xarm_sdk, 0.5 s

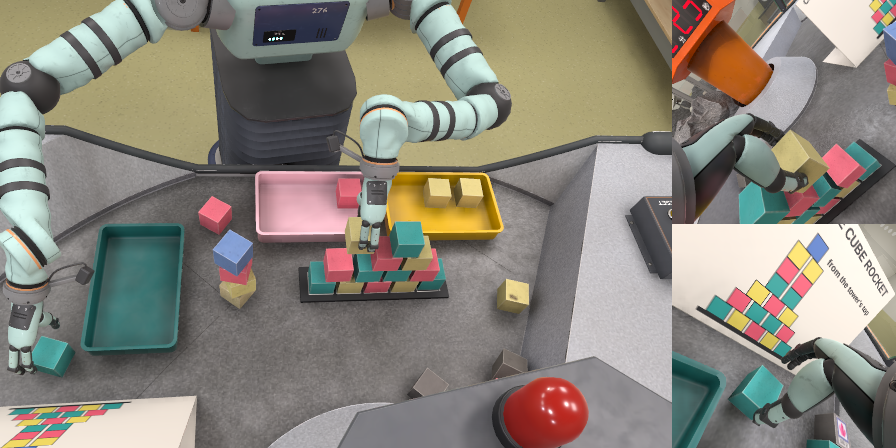R 637 -548 83, 0 0 -100, 88 -47 0, 68, tips 13 -1 105, 18 79 105, 3 80 105. L 588 21 217, -1 0 -100, -98 18 1, 45, tips 14 -12 105, 18 -69 106, 3 -69 105. Base. Camera 1037 -256 1031, -49 24 -84, 25 96 13
right.set_servo_cartesian([637.3, -547.6, 82.6, -179.9, -0.3, 61.8])
right.set_gripper_position(721)
right.move_thumb(13.1, -1.5, 104.6)
right.move_index(17.6, 79.3, 105.3)
right.move_middle(3.4, 79.7, 105.3)
left.set_servo_cartesian([588.0, 21.4, 217.2, 179.4, -0.2, -100.4])
left.set_gripper_position(470)
left.move_thumb(13.5, -11.8, 104.6)
left.move_index(17.9, -68.8, 105.6)
left.move_middle(3.3, -69.1, 105.2)
base.move(0.0, 0.0, 0.0)

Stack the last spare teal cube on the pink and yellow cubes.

right.set_servo_cartesian([636.0, -551.8, 81.6, -179.9, -0.1, 60.9])
right.set_gripper_position(722)
right.move_thumb(13.2, -1.4, 104.6)
right.move_index(17.6, 79.5, 105.3)
right.move_middle(3.0, 79.9, 105.3)
left.set_servo_cartesian([591.1, 20.6, 214.6, 179.8, 0.2, -99.7])
left.set_gripper_position(313)
left.move_thumb(14.5, -30.7, 101.5)
left.move_index(17.5, -56.8, 104.5)
left.move_middle(3.4, -62.1, 104.1)
base.move(0.0, -0.1, 0.0)
